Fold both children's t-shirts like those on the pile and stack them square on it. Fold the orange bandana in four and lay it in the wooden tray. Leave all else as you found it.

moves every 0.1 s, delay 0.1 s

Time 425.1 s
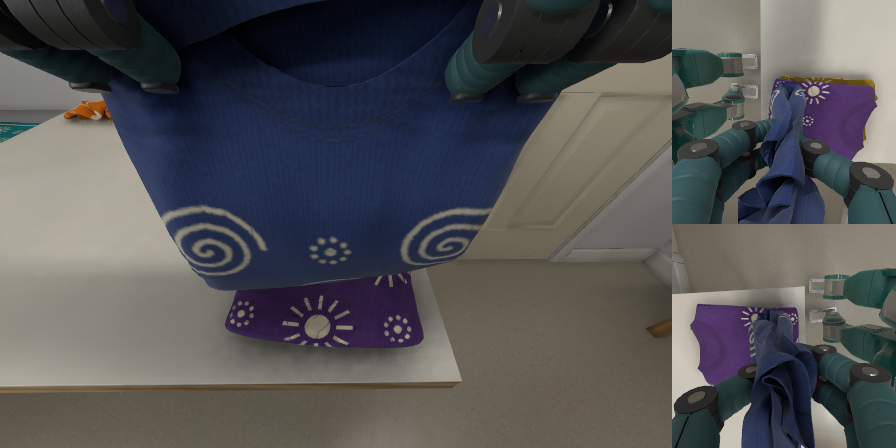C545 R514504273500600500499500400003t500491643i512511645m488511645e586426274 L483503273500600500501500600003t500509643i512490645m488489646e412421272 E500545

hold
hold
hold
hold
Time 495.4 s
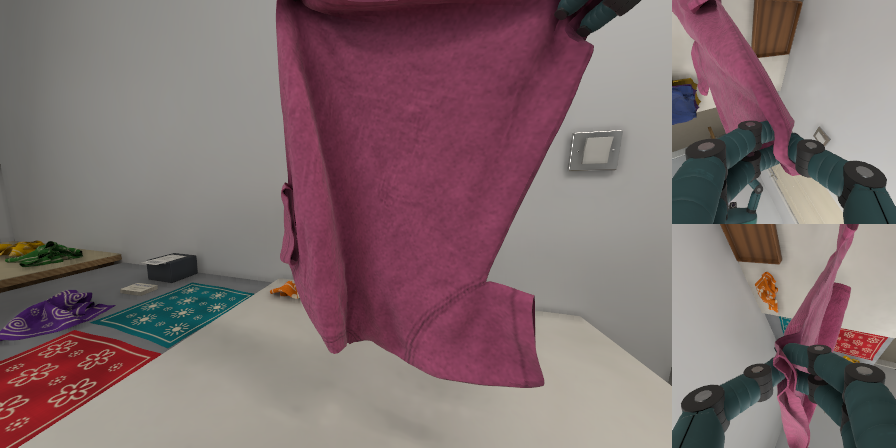C508 R552463303456568558457541420000t500495643i512507645m488507645e620446211 L491444320564568536511446583000t500506643i512493646m488493645e390435275 E518508

R503481496502503493500 L498502500501500502500
R502482496502503493500 L498502501501499502500
R502482497502503494500 L498501501
R502483498502503495500e495489498 L498501500500500502500
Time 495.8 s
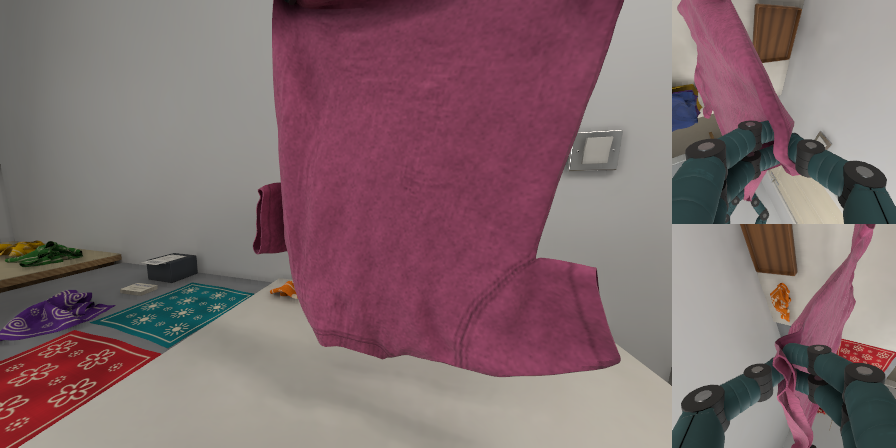C508 R554454301467571563458549423000t500495643i512507645m488507645e617440211 L490445321562570537512445583000t500506643i512493646m488493645e390435275 E518508

R502485498502502494500e494488498 L498501500500500502500
R501486498502502494500 L499501501501499501500
R500487498502502495500 L499502501501499501500
R500492499
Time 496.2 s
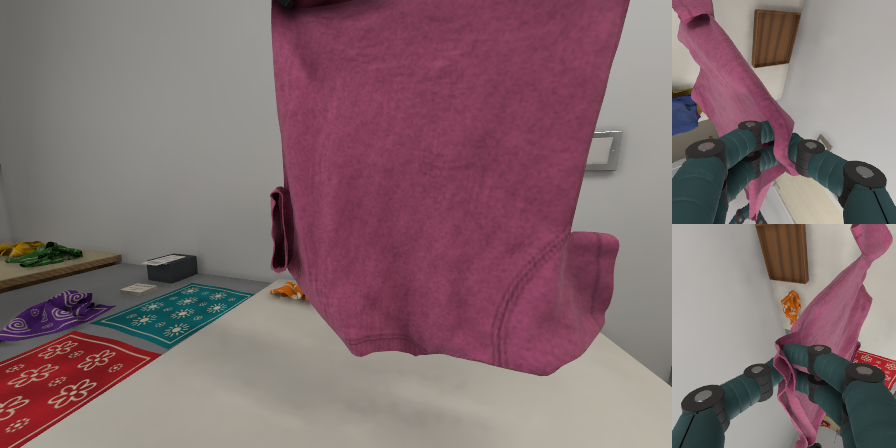C508 R555449300475571566460554426000t500495643i512507645m488508645e615437211 L489446321560570538513445582000t500506643i512493646m488493645e390435275 E518508

L499500500
hold
hold
hold
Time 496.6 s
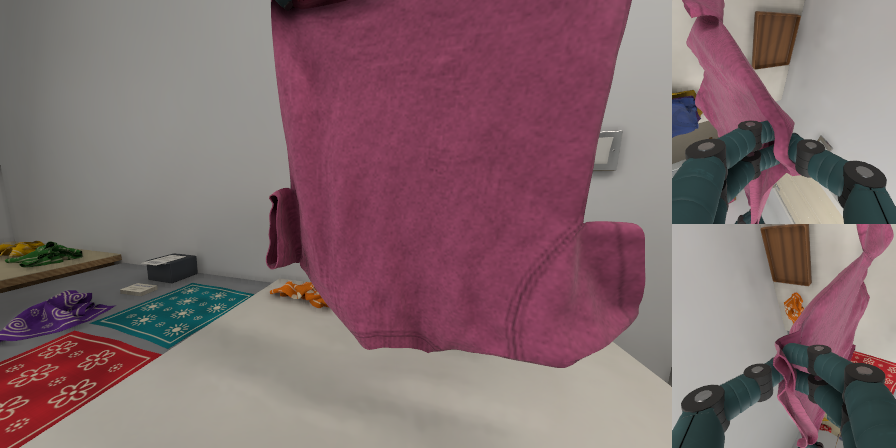C508 R555447300476571566460555427000t500495643i512507645m488508645e615436211 L489446321560571538513445582000t500506643i512493646m488493645e390435275 E518508

hold
R501500501 L500500500
hold
hold
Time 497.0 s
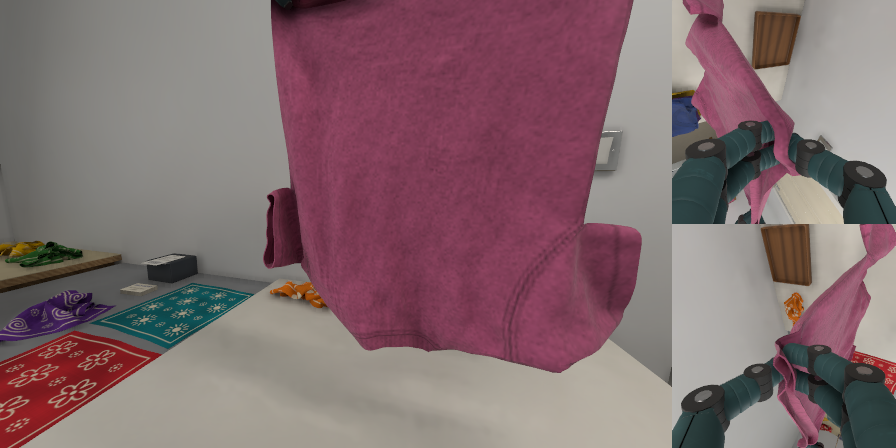C508 R555447300476571566460555427000t500495643i512507645m488508645e615436211 L489446321560571538513445582000t500506643i512493646m488493645e390435275 E518508

hold
E498500
E483502
E457505
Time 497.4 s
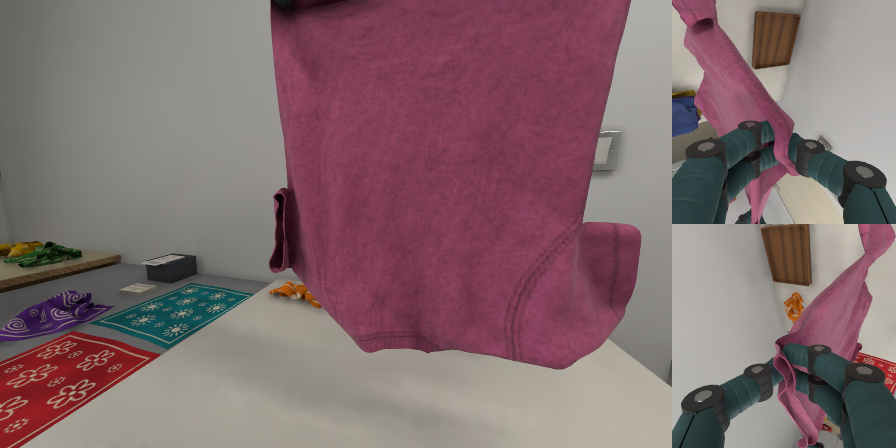C508 R554447301476571566461555426000t500495643i512507645m488508645e615436212 L488446321559571539512445582000t500506643i512493646m488493645e389435274 E518508

E436507
E433508
E452506
hold
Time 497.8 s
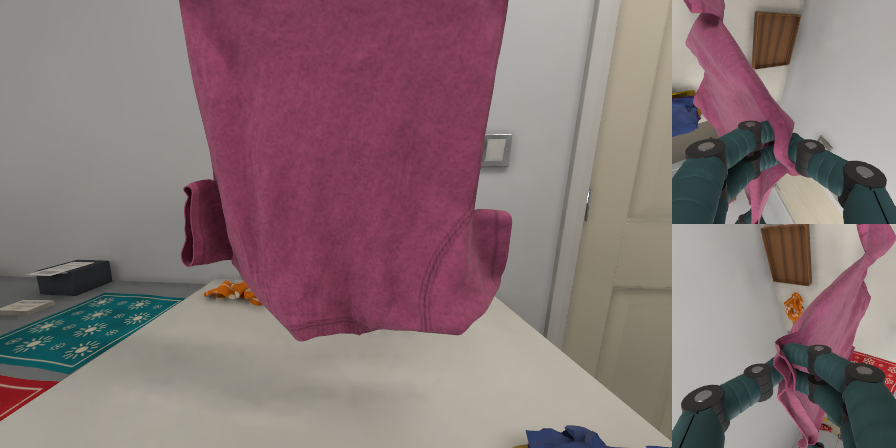C510 R534446312460571558480555419000t500495643i512507645m488508645e615435240 L466445315548571552492445583000t500506643i512493646m488493645e381434245 E503510

hold
hold
hold
hold
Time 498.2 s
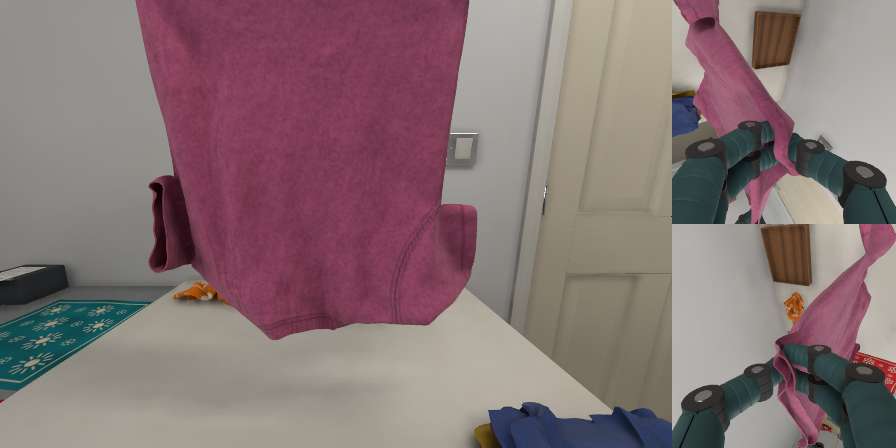C510 R530446313457571556484555418000t500495643i512507645m488508645e614435247 L461445313545571555487445582000t500506643i512493646m488493645e380434238 E500510

hold
hold
hold
hold
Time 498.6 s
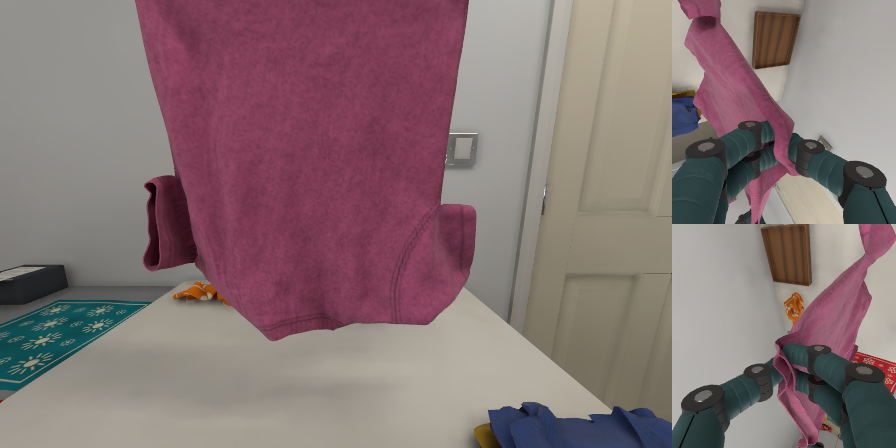C510 R530446313457571556484555418000t500495643i512507645m488508645e614435247 L461445313545571555487445582000t500506643i512493646m488493645e380434238 E500510

hold
hold
hold
hold
hold
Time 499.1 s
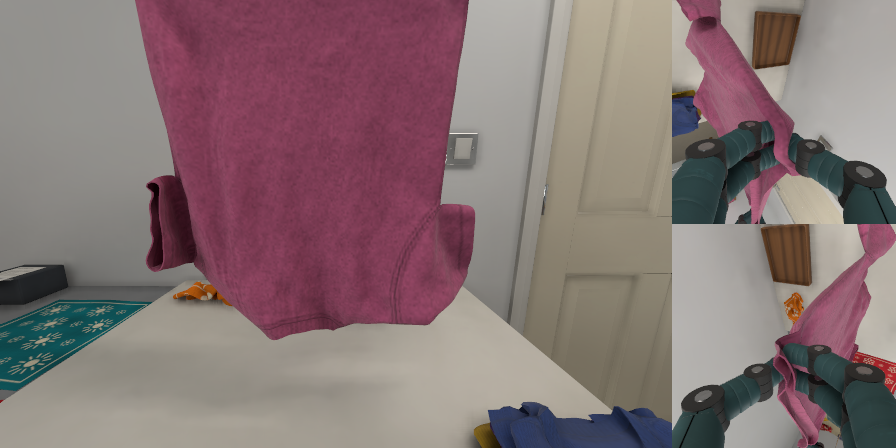C510 R530446313457571556484555418000t500495643i512507645m488508645e614435247 L461445313545571555487445582000t500506643i512493646m488493645e380434238 E500510

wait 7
B498503500
B494508500
B489514500
L497499498500500500500 B485520500
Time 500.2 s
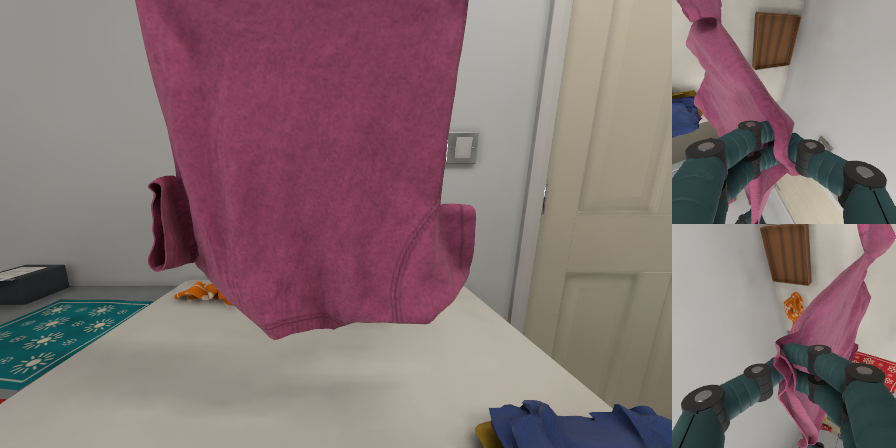C510 R530446313457571555484555418000t500495643i512507645m488508645e612435246 L461445313545571554487445582000t500506643i512493646m488493645e379434237 E500510

B482525500
B479529499
B477532499
B475534500
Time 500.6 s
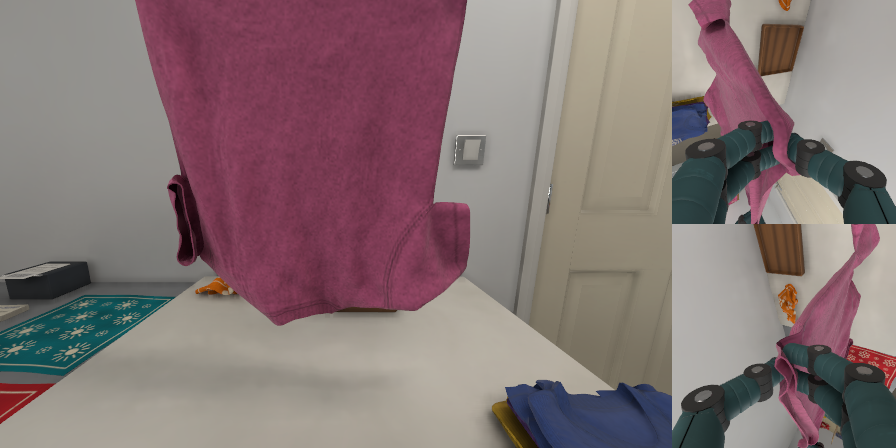C510 R530446313457571556484555418000t500495643i512507645m488508645e614435247 L461445313545571554487445582000t500506643i512493646m488493645e380434238 E500510

B474535500
B475535499
B476533499
B477531500
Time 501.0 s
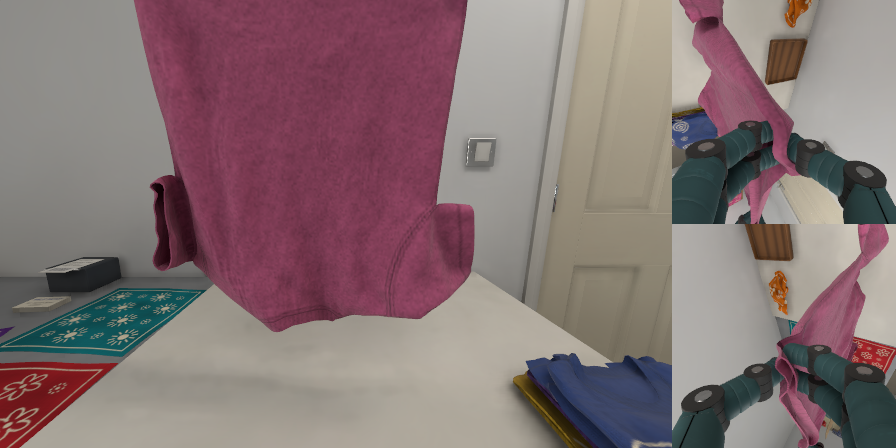C510 R529446313457571556484555418000t500495643i512507645m488508645e612435246 L461445313545571555487445582000t500506643i512493646m488493645e379434237 E500510

B479528500
B483524500
B487519500
B490513500
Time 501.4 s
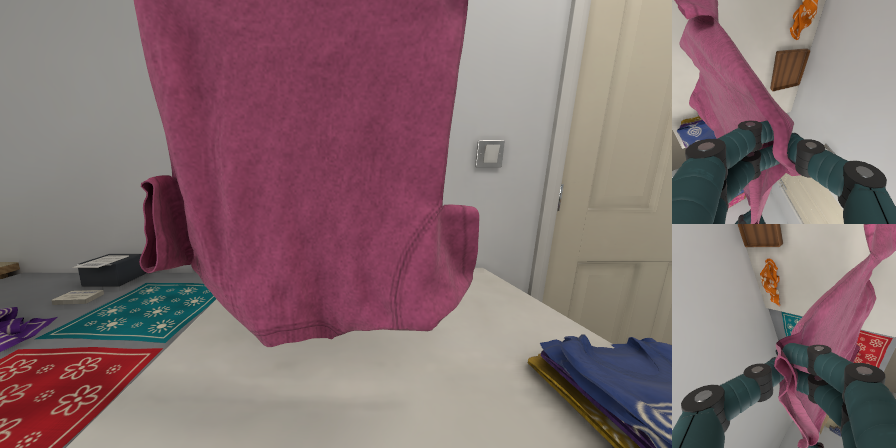C510 R529446313457571556485555418000t500495643i512507645m488508645e613435246 L461445313545571555487445582000t500506643i512493646m488493645e380434238 E500510

B494507500
hold
hold
hold
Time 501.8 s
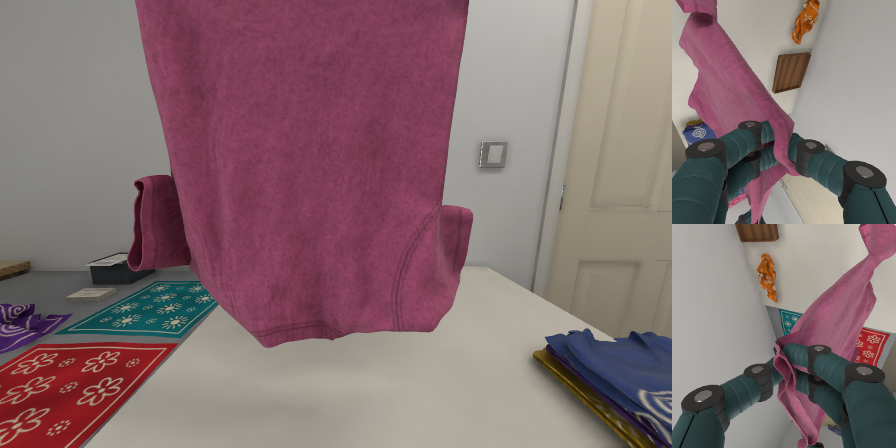C510 R529446313457571556484555418000t500495643i512507645m488508645e614435247 L461445313545571554487445582000t500506643i512493646m488493645e380434239 E500510

hold
hold
hold
hold
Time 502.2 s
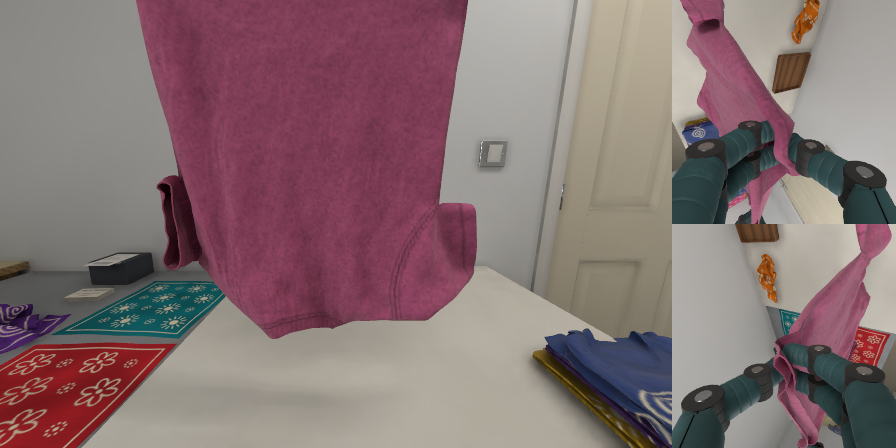C510 R530446313457571556484555418000t500495643i512507645m488508645e614435247 L461445313545571554487445582000t500506643i512493646m488493645e380434239 E500510

hold
L500500500
E500512
E500538
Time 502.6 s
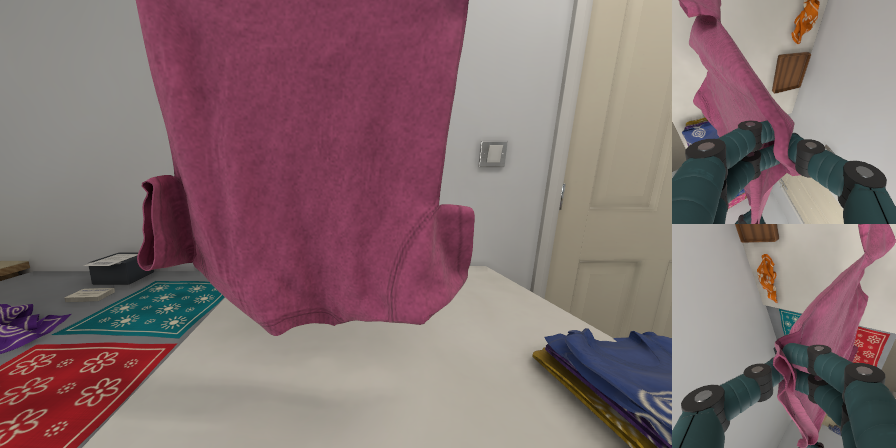C510 R530446313457571556484555418000t500495643i512507645m488508645e614435247 L461445313545571554487445582000t500506643i512493646m488493645e380434239 E500510

E500571
E500597
E500607
E500597
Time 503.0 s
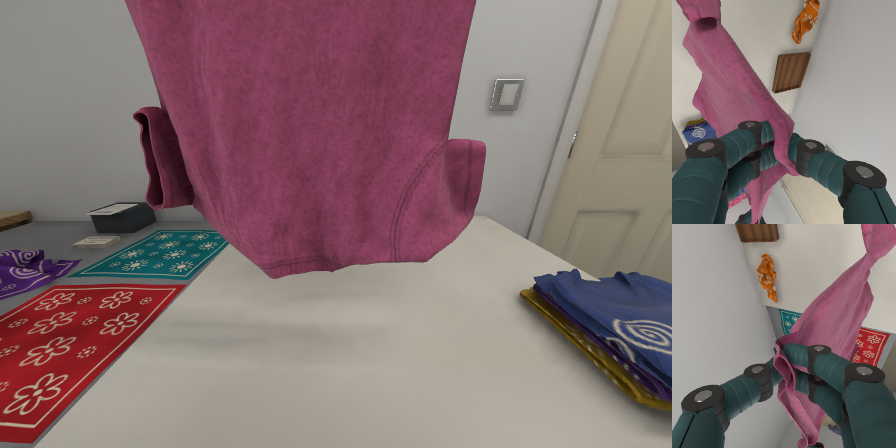C528 R530439313457571556484555418000t500495643i512507645m488508645e614427247 L461438313545571554487445582000t500506643i512493646m488493645e380426239 E500528

E500569
hold
hold
hold
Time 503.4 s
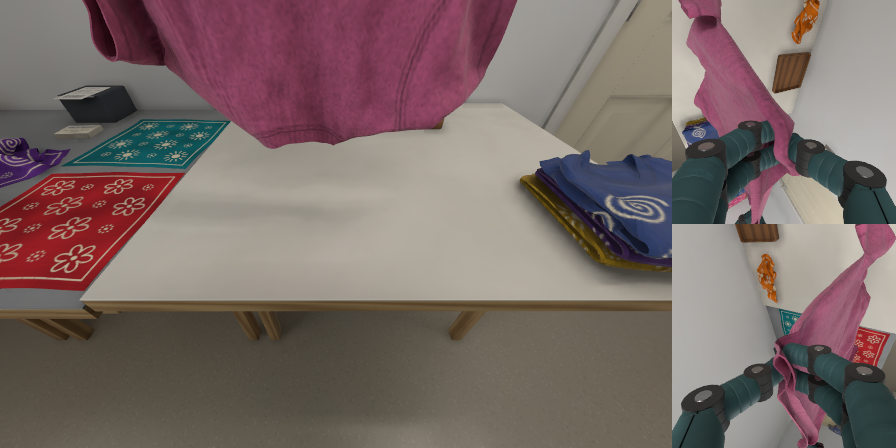C545 R530432315457571556484555418000t500495643i512507645m488508645e614421249 L461431315545571554487445582000t500506643i512493646m488493645e380420241 E500545

hold
hold
hold
hold
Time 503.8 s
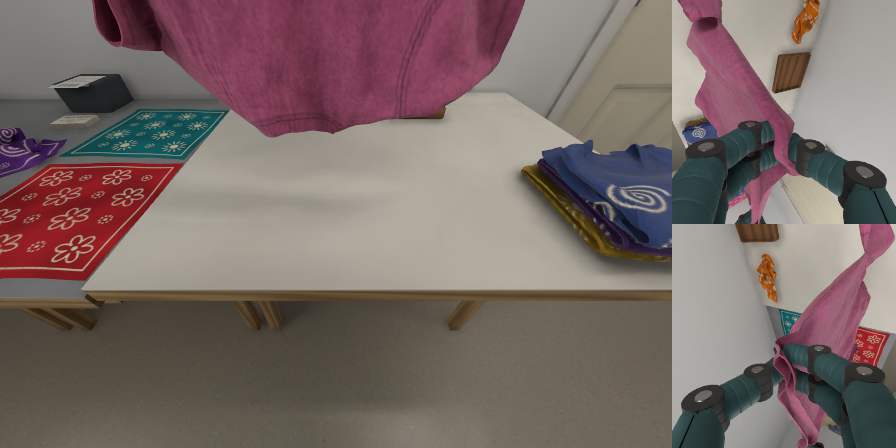C545 R530432316457571556484555418000t500495643i512507645m488508645e614420249 L461431315545571554487445582000t500506643i512493646m488493645e380420241 E500545

hold
hold
hold
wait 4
R501494489 L500494489
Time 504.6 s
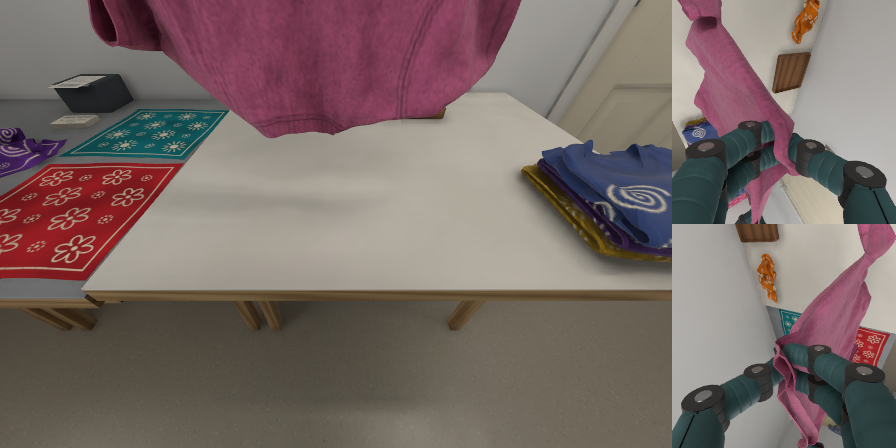C545 R530432316457571556484555418000t500495643i512507645m488508645e614420249 L461431315545571554487445582000t500506643i512493646m488493645e380420241 E500545

R502493480499499500500 L501493480499501500500
R502496478498499500500 L502496478498501500500
R502501481497499500500 L501501481497500500500
R502502483497499500500 L501502483497501500500
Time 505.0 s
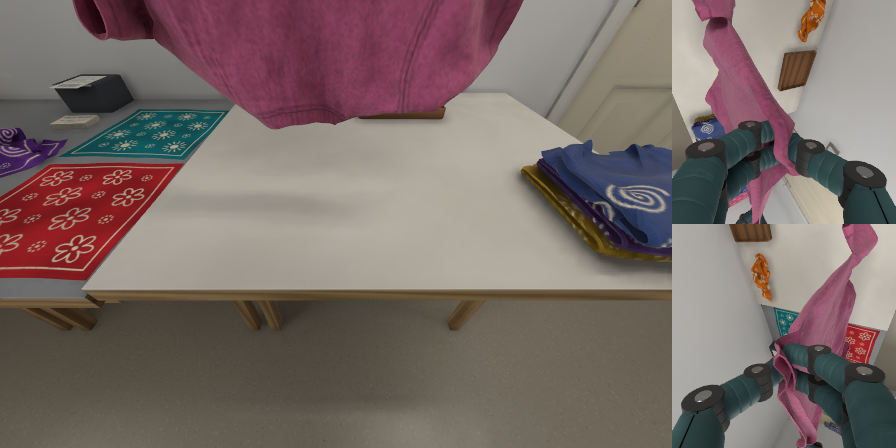C545 R530430308456572554485553417000t500495643i512507645m488508645e615420246 L461429308545572553488446584000t500506643i512493646m488493645e379419238 E500545

R502502482497499500500 L501501482497501500500
R503501480497500500500 L501501480496501500500
R503502479496499499500 L502502480496501500500
R502503480496499499500 L502503480496501500500
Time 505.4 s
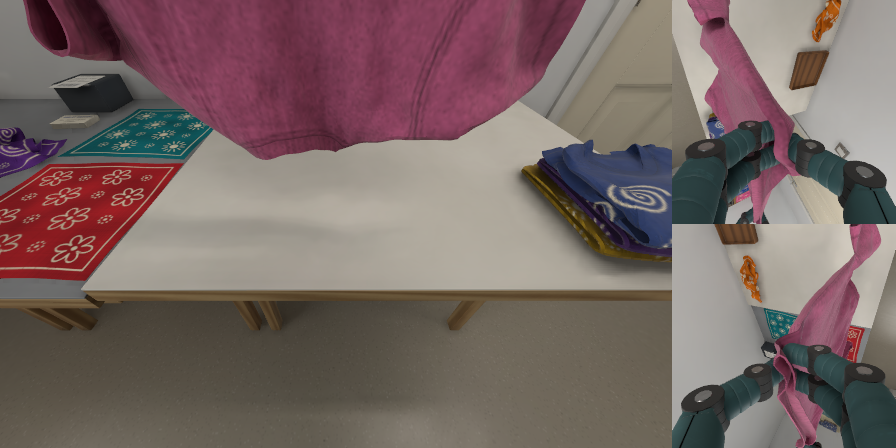C545 R531431299456574550486550414000t500495643i512507645m488508645e618420243 L461430299546574549489451586000t500506643i512493646m488493645e378420235 E500545

R502503481496499500500 L501503480496501500500
R502503480496499500500 L501503479496501500500
R503504479496499500500 L501504479496501501500
R503505479495499500500 L501505479495501501500
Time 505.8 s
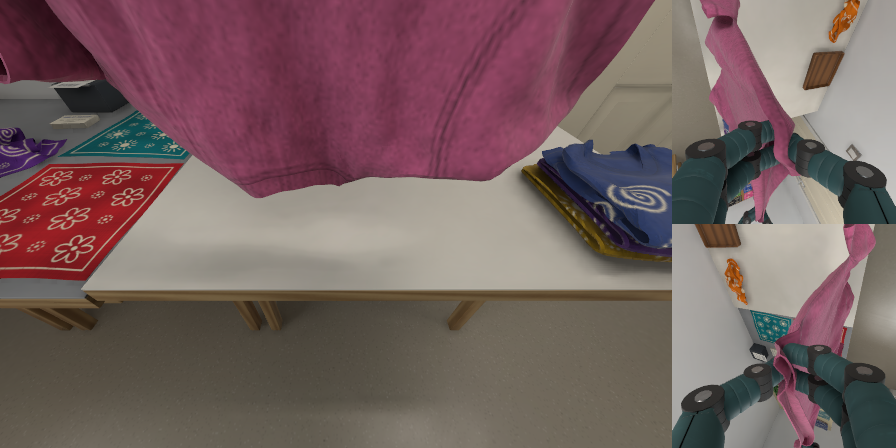C545 R532433290455577545488544411000t500495643i512507645m488508645e620420240 L462432290546577544490456589000t500506643i512493646m488493645e376420232 E500545

R503506479495499500500 L502506480495501500500
R503506480495499500500 L502507480495502500500
R502507480495498500500e504499490 L501507480495502500500e497500492
R502508481494498499500 L501508481494501500500e498499493
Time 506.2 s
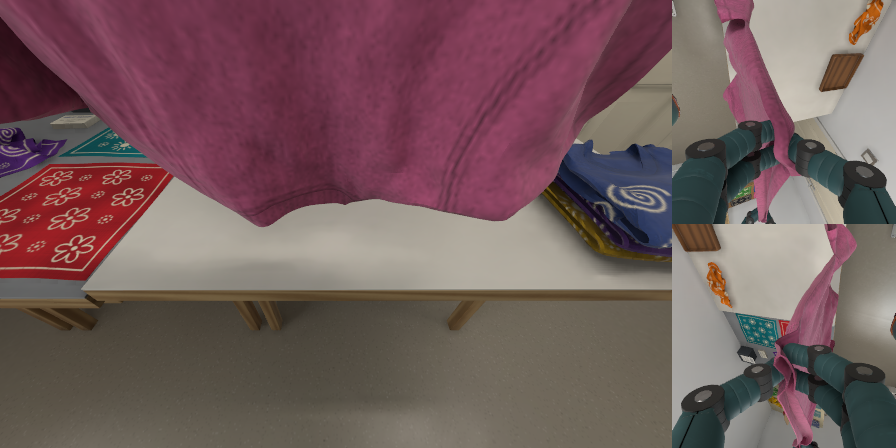C545 R533436280454581537489537408000t500495643i512507645m488508645e623421235 L462435279546581536492463593000t500505643i512493646m488493645e374421229 E500545

R503509482493499499500 L502510482493501501500
R503515482492498499500 L502516482492502501500
R503521482492498499500 L501520483491502501500
R502525483491498499500 L501525484491502501500
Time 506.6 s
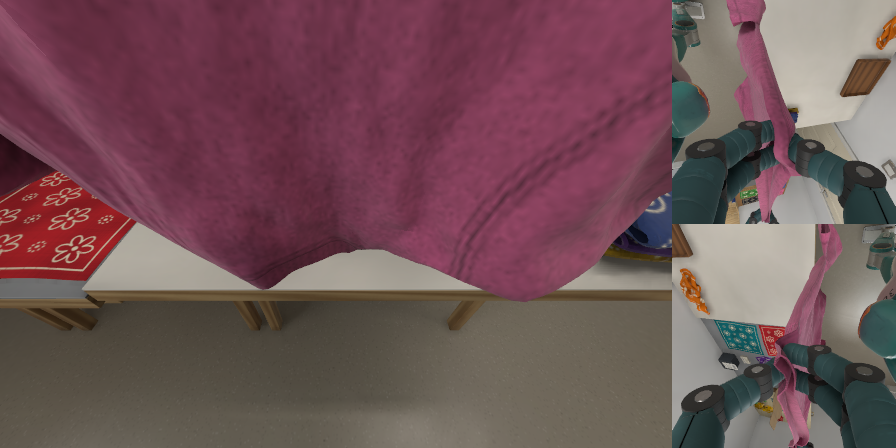C545 R534443271455585527492527404000t500495642i512507645m488508645e625422232 L463442271546585525495474596000t500505643i512493646m488493645e373422227 E500545

R502528485491498498500 L501529485491502502500
R502530489491498498500 L501530488491502502500
R501530493491498499500 L501530493492502501500
R501529497493498499500 L500529497493502501500
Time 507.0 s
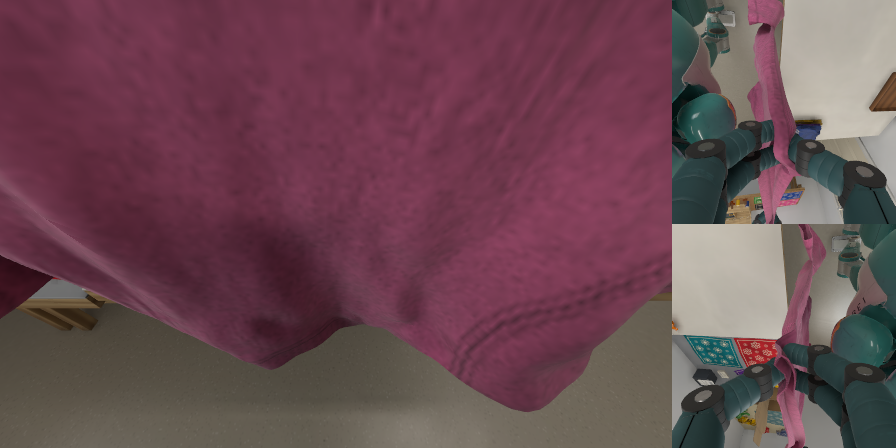C545 R534454266456588516495515401000t500495642i512507645m488508645e626425232 L463453266544588514498485599000t500505643i512493646m488493645e372424228 E500545

R501528500495499499500 L500528500495501501500
R500526501497499499500 L500527501497501501500
R500526500497499499500 L500527501497501501500
R500526500497499500500 L499526500
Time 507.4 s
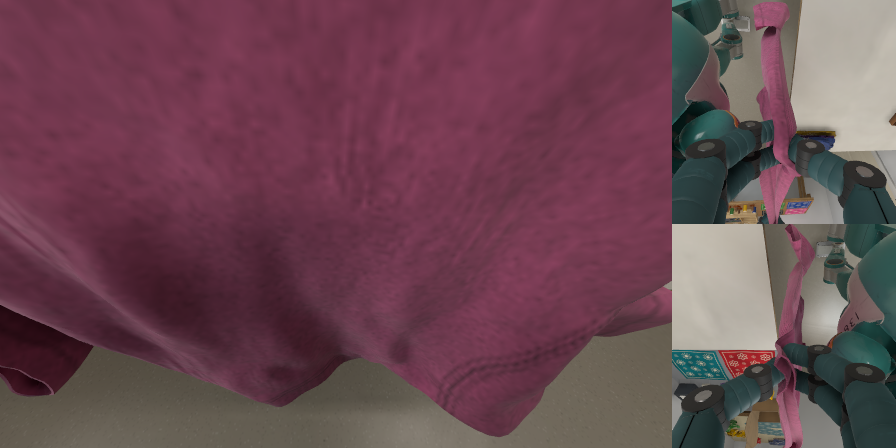C545 R535466266457590508497508400000t500495642i512507645m488508645e627428233 L463466266543590507500492600000t500505643i512493646m488493645e371427229 E500545

R500526500497500500500 L499526500498500501500e499502501
R500524500498500499500 L500525501497500501500
R501523501498499499500e500503503 L500523501497501501500
R501523501497499500500 L499523501
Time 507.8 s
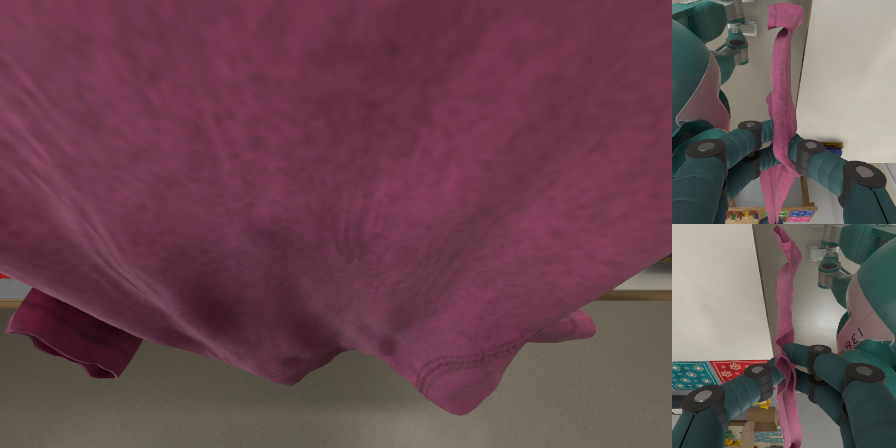C545 R534478266458591504498504400000t500495642i512507645m488508645e628431235 L463477266542591503501497600000t500505643i512493646m488493645e371428230 E500545

R500522501498500500500 L500523500498500500500
R500521500498500499500 L500522500498500500500
R500521500498500499500 L499521500498501501500
R500520501498500500500 L500519500498501501500
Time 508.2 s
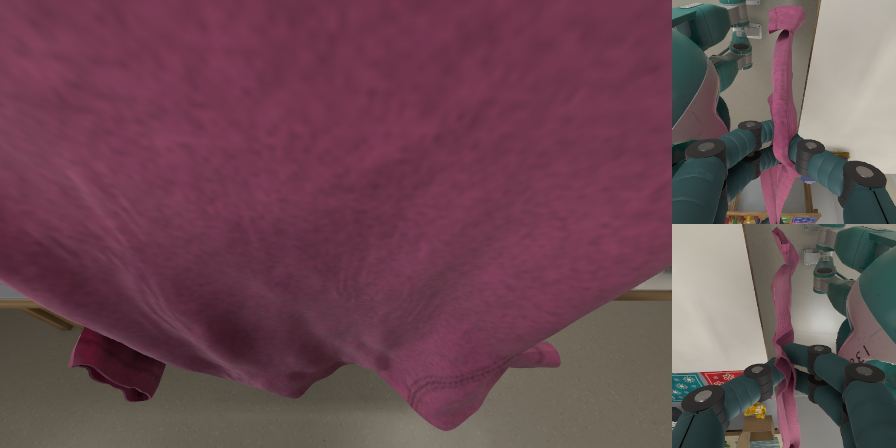C545 R535488266459591501499500400000t500495642i512507645m488508645e628434237 L463487266542591500501500600000t500505643i512493646m488493645e371430233 E500545

R500518500498499500500 L500519501498500501500
R501517500 L500518501498500501500
R500517501499500500500 L499517500
R500517500498500500500 L499517500499500500500
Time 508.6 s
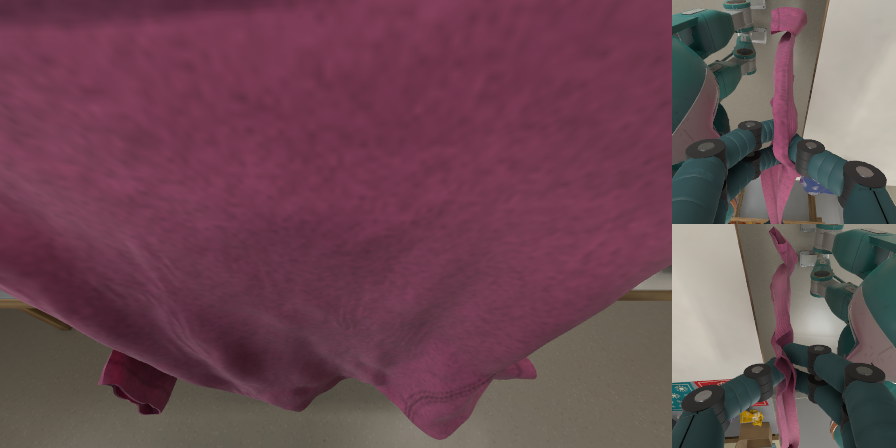C545 R535497266459591498499497400000t500495642i512507645m488508645e628437240 L463496266541591496502503600000t500505643i512493646m488493645e371433237 E500545

R500516500 L499517500498500500500
R500516500499500499500 L500516500
R501514500498500499500 L500514501499500501500
R501508500 L500509500e502499504
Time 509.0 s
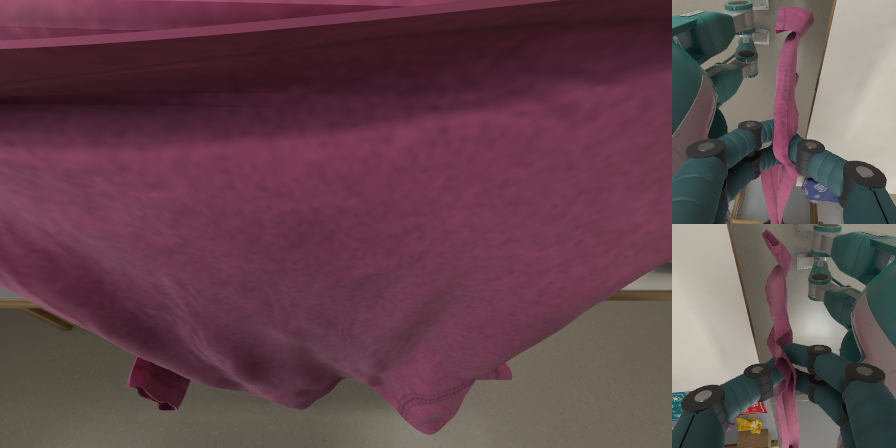C545 R534504266459591495500495400000t500495642i512507645m488508645e628440242 L463503266541591494502505600000t500505643i512493646m488493645e372435239 E500545

hold
hold
R500500500 L499500500
hold
hold
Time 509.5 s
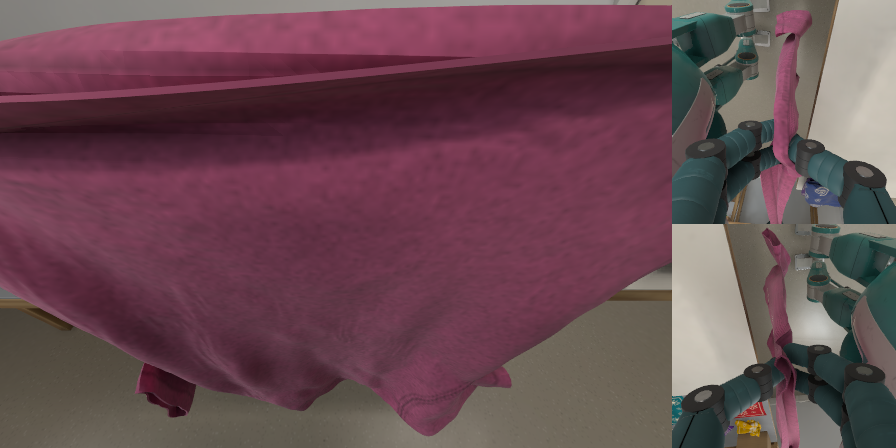C545 R535505266459591495500494400000t500495642i512507645m488508645e627441243 L463504266541591494502505600000t500505643i512493646m488493645e372435240 E500545

R500500499
L499499499
R500499499
L500500499
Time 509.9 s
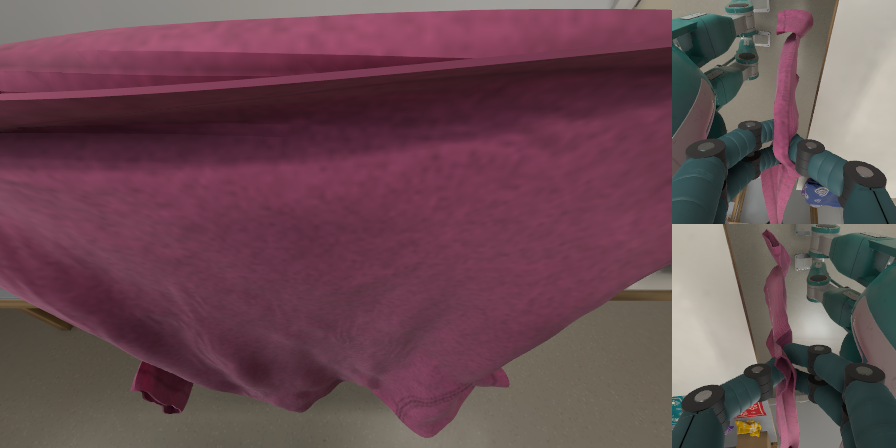C545 R535505266459591495500494400000t500495642i512507645m488508645e627441243 L463504266541591494502505600000t500505643i512493646m488493645e372435240 E500545

hold
hold
R500500500
hold
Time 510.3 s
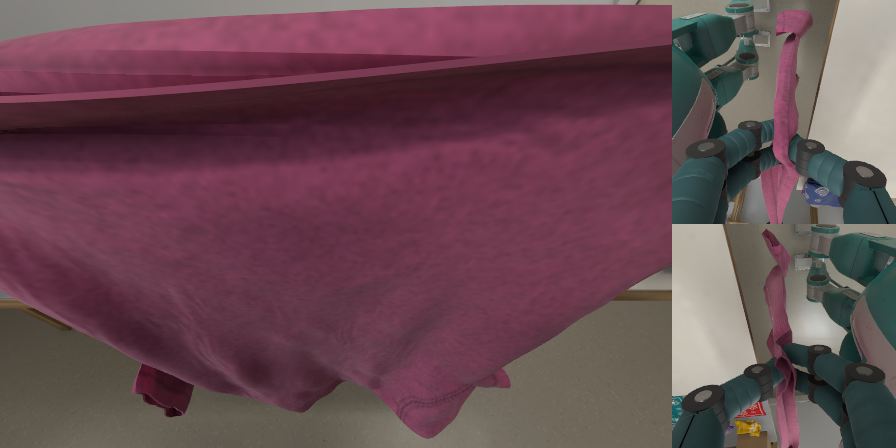C545 R535505266459591495500494400000t500495642i512507645m488508645e627440243 L463504266541591494502505600000t500505643i512493646m488493645e372435240 E500545

R500500501 L499500502
R500502507 L499502507
R500504513e497500505 L500504512
R500504515 L500505515
R501504516 L499505516500501500500
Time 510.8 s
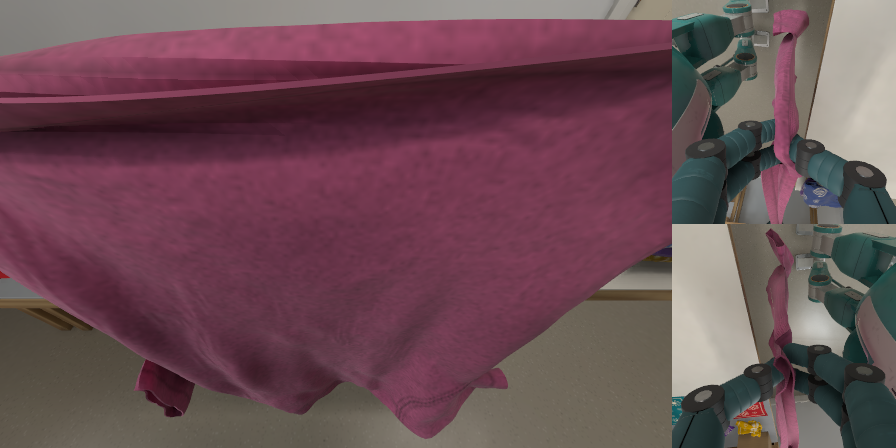C545 R534506269459591495500494400000t500495642i512507645m488508645e627441245 L463505269541591494502506600000t500505643i512493646m488493645e373435241 E500545

R501505516 L499505517
R500506517 L500505517
R500506518 L500506518
R500507519500499500500 L499507519
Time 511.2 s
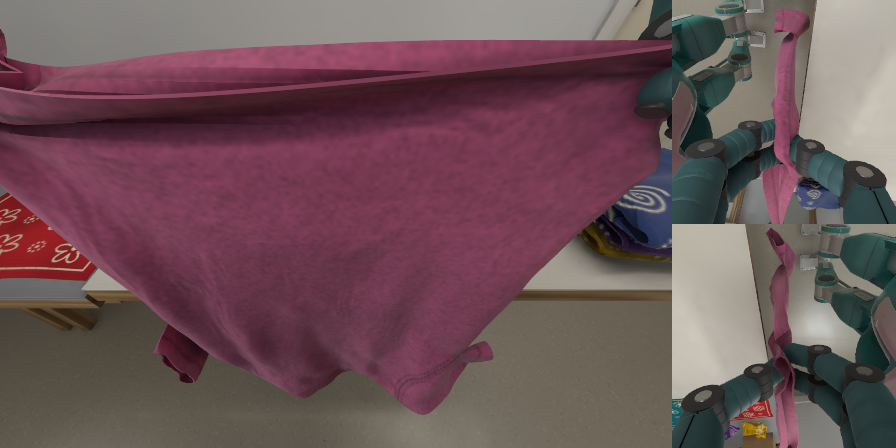C545 R535508276459591495500494400000t500495642i512507645m488508645e625442248 L463507276541591493503506600000t500505643i512493646m488493645e374437246 E500545

R501508520 L499508520
R500508520 L500509520499500501500
R500509522 L500510521
R501510523 L499511523e508503513
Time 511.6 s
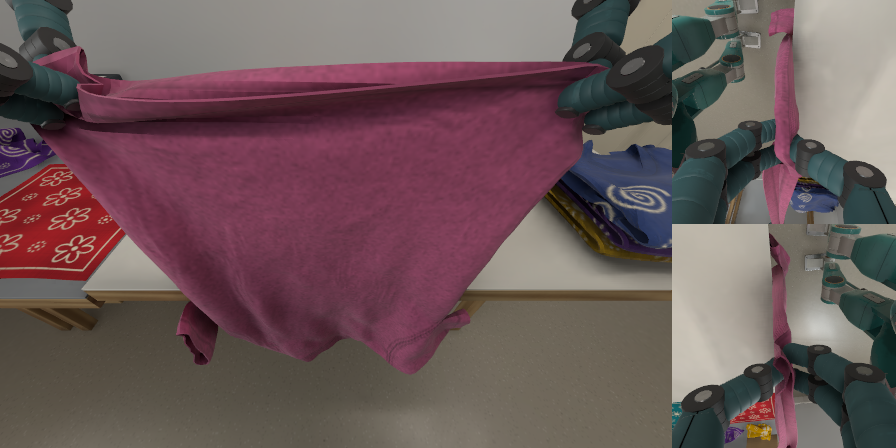C545 R535511285459591494501494400000t500495642i512507645m488508645e623445253 L463510285541591492503507600000t500505643i512493646m488493645e377439251 E500545

R501511524 L499511524
R500512524 L499512524
R500514524500500499500e490506514 L499515524501500501500
R500515525e489506514 L499516525
